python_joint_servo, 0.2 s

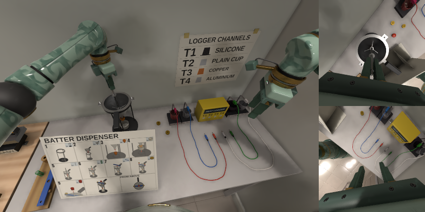R joints 68 66 -55 116 -136 126 -62, 395 -322 1205, 4 8 -100, 90 -45 0, 44. L joints 77 25 -61 65 117 -131 31, 567 213 1172, -1 -1 -100, -78 -63 2, 9. Torso joints 499. Base. Head 0 47. Camera 104 0 1536, 68 0 -73, -1 -100 0
right.servo_j([1.184, 1.156, -0.958, 2.018, -2.376, 2.202, -1.077])
right.gripper.move(0.044)
left.servo_j([1.350, 0.437, -1.069, 1.132, 2.039, -2.290, 0.537])
left.gripper.move(0.009)
torso.move(0.499)
base.move(0.000, 0.000, 0.000)
head.move(-0.005, 0.821)

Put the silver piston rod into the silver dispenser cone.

left.servo_j([1.349, 0.435, -1.069, 1.130, 2.036, -2.288, 0.534])
left.gripper.move(0.008)
